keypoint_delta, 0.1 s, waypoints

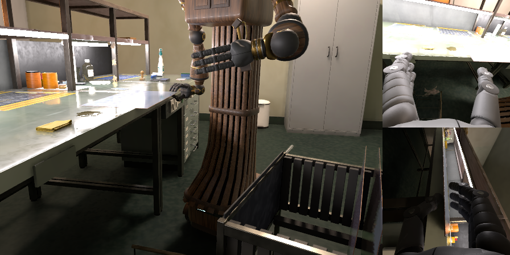R -103 241 1812, -67 0 -74, 0 -100 0, 14, tips 0 -17 145, 23 14 147, 0 15 146, -23 15 146. L 45 28 947, -92 22 33, 33 -6 94, 126, tips 0 76 145, 23 -74 147, 0 -74 147, -23 -74 147. Camera 1045, 0 24 97, 100 -1 0

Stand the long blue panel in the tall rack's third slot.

R496500496500504500500495500t500500500i500501500m500500500r500500500 L500500500
